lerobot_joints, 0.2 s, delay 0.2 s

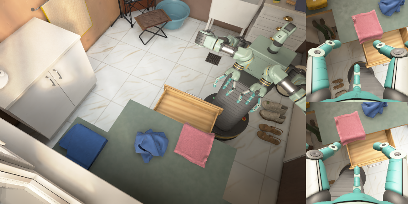R joints 118 29 -82 126 -134 121 -5, 456 -84 1163, 58 -1 -82, -41 -87 -28, 88, tips 0 -52 147, 45 26 146, -45 26 146. L joints 114 26 -77 125 -140 128 -9, 456 86 1162, 59 -1 -81, 40 -87 30, 88, tips 0 52 147, 45 -26 147, -45 -26 147. Torso joints 343. Base. Camera 1258 38 2183, -37 -33 -87, -67 74 0
{"right_j1.pos": 118.2, "right_j2.pos": 29.2, "right_j3.pos": -82.0, "right_j4.pos": 125.9, "right_j5.pos": -133.9, "right_j6.pos": 120.5, "right_j7.pos": -5.1, "right_grip.pos": 62, "right_thumb_x.pos": 0.0, "right_thumb_y.pos": -52.0, "right_thumb_z.pos": 146.6, "right_index_x.pos": 44.8, "right_index_y.pos": 26.0, "right_index_z.pos": 146.3, "right_middle_x.pos": -44.9, "right_middle_y.pos": 25.8, "right_middle_z.pos": 146.3, "left_j1.pos": 114.1, "left_j2.pos": 26.2, "left_j3.pos": -77.0, "left_j4.pos": 125.0, "left_j5.pos": -140.4, "left_j6.pos": 128.1, "left_j7.pos": -9.0, "left_grip.pos": 62, "left_thumb_x.pos": 0.0, "left_thumb_y.pos": 51.8, "left_thumb_z.pos": 146.9, "left_index_x.pos": 44.9, "left_index_y.pos": -25.9, "left_index_z.pos": 146.8, "left_middle_x.pos": -44.7, "left_middle_y.pos": -26.1, "left_middle_z.pos": 146.5, "t1.pos": 343.3, "forward.pos": 0.0, "left.pos": 0.0, "turn_left.pos": 0.0}

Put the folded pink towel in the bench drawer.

{"right_j1.pos": 118.2, "right_j2.pos": 28.6, "right_j3.pos": -82.2, "right_j4.pos": 125.3, "right_j5.pos": -134.0, "right_j6.pos": 120.5, "right_j7.pos": -5.2, "right_grip.pos": 62, "right_thumb_x.pos": 0.0, "right_thumb_y.pos": -52.3, "right_thumb_z.pos": 146.6, "right_index_x.pos": 44.6, "right_index_y.pos": 25.4, "right_index_z.pos": 146.3, "right_middle_x.pos": -44.5, "right_middle_y.pos": 25.4, "right_middle_z.pos": 146.3, "left_j1.pos": 113.8, "left_j2.pos": 26.9, "left_j3.pos": -77.0, "left_j4.pos": 125.0, "left_j5.pos": -140.5, "left_j6.pos": 127.8, "left_j7.pos": -9.4, "left_grip.pos": 62, "left_thumb_x.pos": 0.0, "left_thumb_y.pos": 52.1, "left_thumb_z.pos": 146.9, "left_index_x.pos": 44.4, "left_index_y.pos": -25.5, "left_index_z.pos": 146.8, "left_middle_x.pos": -44.5, "left_middle_y.pos": -25.5, "left_middle_z.pos": 146.6, "t1.pos": 343.4, "forward.pos": 6.7, "left.pos": -101.5, "turn_left.pos": 6.7}
